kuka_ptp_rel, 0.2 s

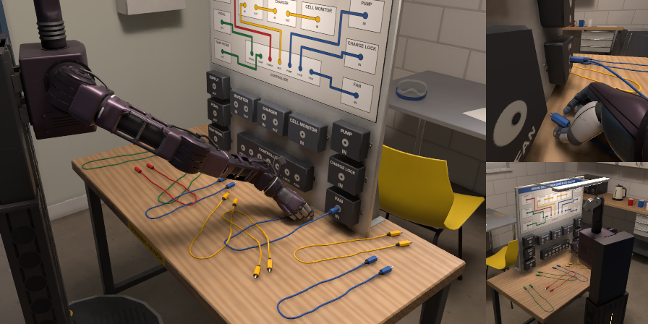R joints 58 28 -90 51 14 -56 157, 664 -284 812, 64 10 -76, 14 -99 0, 15, tips 12 20 104, 13 59 105, 6 36 62, -8 34 56, -18 33 50. Torso joints 711. Base. Camera 47 -1300 1568, 34 83 -45, 93 -38 0

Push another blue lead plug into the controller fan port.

GRIP(9.6)
SET_thumb({thumb_x 0.0, thumb_y 3.9, thumb_z 0.0})
SET_index({index_x -0.2, index_y -4.6, index_z 0.3})
